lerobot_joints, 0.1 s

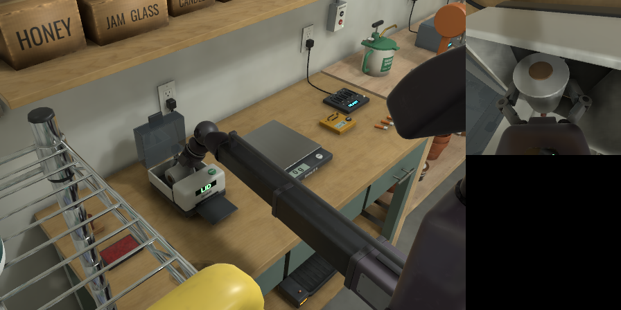R joints -84 218 218 22 -71 -103, 80 983 53, -32 37 -87, 0 -92 -39, 70. Torso joints 624. Camera -477 114 928, 53 58 -62, 74 -68 -1
{"j1.pos": -84.2, "j2.pos": 218.2, "j3.pos": 218.2, "j4.pos": 22.0, "j5.pos": -70.6, "j6.pos": -103.1, "grip.pos": 100, "t1.pos": 624.1}

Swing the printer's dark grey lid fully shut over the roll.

{"j1.pos": -84.3, "j2.pos": 218.2, "j3.pos": 218.2, "j4.pos": 22.1, "j5.pos": -70.5, "j6.pos": -103.1, "grip.pos": 100, "t1.pos": 631.3}
